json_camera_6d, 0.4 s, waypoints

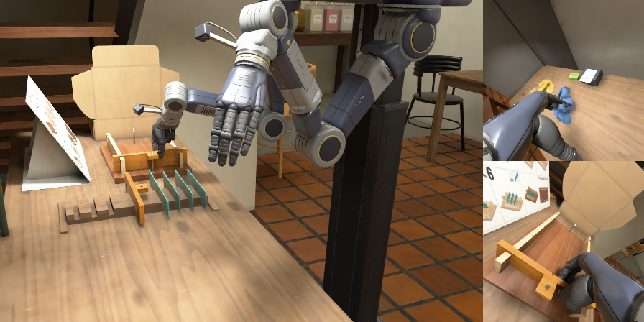R -260 -25 1523, -6 94 34, -40 -34 85, 6, tips 15 36 123, 24 57 125, 6 57 125, -10 41 58, -21 38 54. L -30 -28 833, -17 91 38, 18 -35 92, 96, tips 15 12 123, 21 -106 124, 4 -106 125, -13 -107 122, -28 -104 102. Base. Camera 1328, 3 -94 -34
{"right": {"position": [-0.260, -0.025, 1.523], "rotation": [-0.913, 0.085, -0.399, -0.403, -0.336, 0.851], "gripper": 0.006, "thumb": [0.015, 0.036, 0.123], "index": [0.024, 0.057, 0.125], "middle": [0.006, 0.057, 0.125], "ring": [-0.010, 0.041, 0.058], "little": [-0.021, 0.038, 0.054]}, "left": {"position": [-0.030, -0.028, 0.833], "rotation": [-0.968, -0.227, 0.103, 0.179, -0.345, 0.921], "gripper": 0.096, "thumb": [0.015, 0.012, 0.123], "index": [0.021, -0.106, 0.124], "middle": [0.004, -0.106, 0.125], "ring": [-0.013, -0.107, 0.122], "little": [-0.028, -0.104, 0.102]}, "base": [0.000, 0.000, 0.000]}

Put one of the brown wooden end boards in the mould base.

{"right": {"position": [-0.260, -0.018, 1.526], "rotation": [-0.913, 0.089, -0.398, -0.404, -0.338, 0.850], "gripper": 0.000, "thumb": [0.018, 0.058, 0.114], "index": [0.021, 0.045, 0.120], "middle": [0.005, 0.047, 0.120], "ring": [-0.010, 0.041, 0.057], "little": [-0.020, 0.038, 0.054]}, "left": {"position": [-0.030, -0.029, 0.833], "rotation": [-0.968, -0.228, 0.103, 0.179, -0.345, 0.921], "gripper": 0.096, "thumb": [0.015, 0.012, 0.123], "index": [0.021, -0.106, 0.124], "middle": [0.004, -0.106, 0.125], "ring": [-0.013, -0.107, 0.122], "little": [-0.028, -0.104, 0.102]}, "base": [0.000, 0.000, 0.000]}
